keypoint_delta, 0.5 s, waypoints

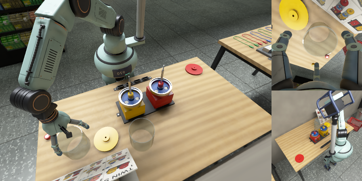R -314 552 233, 1 100 0, -92 1 -39, 142, tips 0 -81 147, 69 40 147, -69 40 147. Base. Camera 718, -2 76 65, 100 3 0

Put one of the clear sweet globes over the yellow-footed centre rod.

R490509494496501498504500501t500500500i500500500m500500500 B500500500
